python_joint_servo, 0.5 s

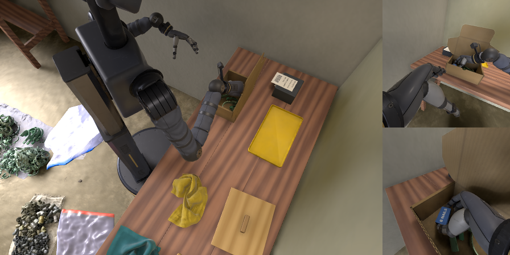R joints 7 19 -31 111 -6 -65 83, 529 -102 843, 31 47 -83, 84 -54 0, 30, tips 16 15 124, 15 75 125, 7 45 63, -10 43 56, -22 42 51. L joints -9 39 -1 123 85 -60 6, 383 142 948, -20 -72 -66, -91 39 -14, 96, tips 15 12 123, 21 -106 124, 4 -106 125, -13 -107 122, -28 -105 102. Torso joints 736. Base. Camera -61 -675 1915, 22 40 -89, 85 -53 -3
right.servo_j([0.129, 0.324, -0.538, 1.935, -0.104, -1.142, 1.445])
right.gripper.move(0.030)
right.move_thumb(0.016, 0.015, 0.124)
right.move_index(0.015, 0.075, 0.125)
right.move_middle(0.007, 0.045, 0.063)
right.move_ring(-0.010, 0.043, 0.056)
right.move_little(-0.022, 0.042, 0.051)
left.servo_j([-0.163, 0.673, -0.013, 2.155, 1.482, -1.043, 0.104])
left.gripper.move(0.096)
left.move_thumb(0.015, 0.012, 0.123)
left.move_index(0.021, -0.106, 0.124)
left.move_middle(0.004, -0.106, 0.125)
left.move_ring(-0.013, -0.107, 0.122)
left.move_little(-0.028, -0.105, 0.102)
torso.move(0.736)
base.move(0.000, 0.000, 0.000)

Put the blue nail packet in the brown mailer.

right.servo_j([0.103, 0.313, -0.542, 1.872, -0.137, -1.066, 1.460])
right.gripper.move(0.015)
right.move_thumb(0.016, 0.024, 0.123)
right.move_index(0.016, 0.066, 0.124)
right.move_ring(-0.011, 0.043, 0.056)
right.move_little(-0.021, 0.041, 0.051)
